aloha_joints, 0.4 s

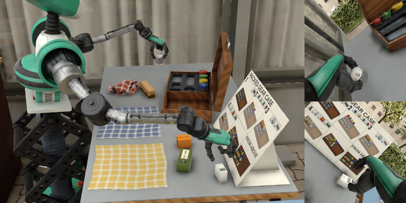R joints 39 68 -3 48 81 -58 -37, 511 -712 921, 16 -2 -99, 98 -12 16, 47, tips 15 16 125, 24 78 126, 7 78 126, -10 40 66, -22 39 59. L joints 58 43 -32 77 56 -68 -2, 655 312 915, 4 -1 -100, -96 27 -4, 45, tips 15 -16 124, 24 -76 125, 6 -75 125, -10 -42 57, -22 -41 52. Torso joints 234. Base. Camera -50 -1663 1702, 28 84 -46, 94 -33 -3
[1.006, 0.753, -0.564, 1.345, 0.983, -1.184, -0.038, 0.46, 0.015, -0.016, 0.124, 0.024, -0.076, 0.125, 0.006, -0.075, 0.125, -0.010, -0.042, 0.057, -0.022, -0.041, 0.052, 0.675, 1.183, -0.053, 0.835, 1.422, -1.015, -0.638, 0.49, 0.015, 0.016, 0.125, 0.024, 0.078, 0.126, 0.007, 0.078, 0.126, -0.010, 0.040, 0.066, -0.022, 0.039, 0.059, 0.234, 0.000, 0.000, 0.000]

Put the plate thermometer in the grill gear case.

[1.095, 0.687, -0.591, 1.406, 0.963, -1.292, 0.016, 0.31, 0.016, -0.034, 0.121, 0.022, -0.066, 0.124, 0.006, -0.066, 0.123, -0.011, -0.042, 0.056, -0.022, -0.042, 0.050, 0.675, 1.183, -0.053, 0.834, 1.422, -1.015, -0.638, 0.49, 0.015, 0.016, 0.125, 0.024, 0.077, 0.126, 0.007, 0.078, 0.126, -0.010, 0.040, 0.065, -0.021, 0.039, 0.059, 0.234, 0.000, 0.000, 0.000]
